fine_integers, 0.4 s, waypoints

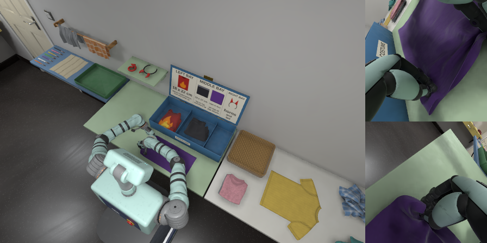R 367 266 11, 0 -3 -100, -1 100 -3, 0, tips 10 40 100, 18 44 104, 4 49 104. L 484 266 12, 9 -2 -100, 0 100 -2, 0, tips 11 -45 102, 18 -41 105, 3 -42 106. Base. Camera -60 -332 1385, 48 28 -83, 51 -86 1
36678,26556,1069,-116,31401,-515,0,961,4041,10035,1826,4398,10366,363,4877,10396,48442,26569,1249,-9,30514,-361,0,1149,-4525,10157,1818,-4098,10461,283,-4225,10565,0,0,0

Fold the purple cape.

36716,26606,986,-140,31412,-574,0,1654,5922,9003,1629,2894,9572,403,3984,10003,48460,26605,1156,-7,30531,-355,0,1451,-5630,9735,1642,-2921,10008,394,-3224,10200,-7,-3,0
